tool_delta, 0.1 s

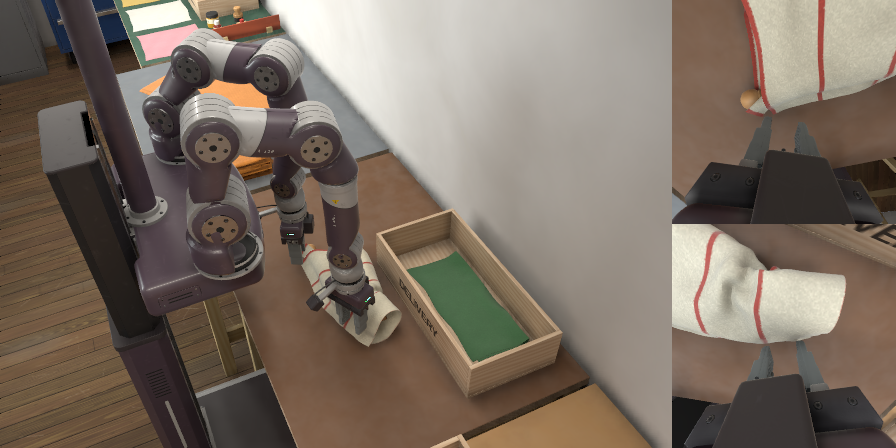R -30 1067 883, 2 100 1, 76 -1 -65, 35. L -158 1064 1101, 0 100 0, -9 0 -100, 35. Base. Camera 1923, -4 66 75, 100 6 0

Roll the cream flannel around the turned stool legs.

R502503502500500526500 L502500503500500474500 B500500500
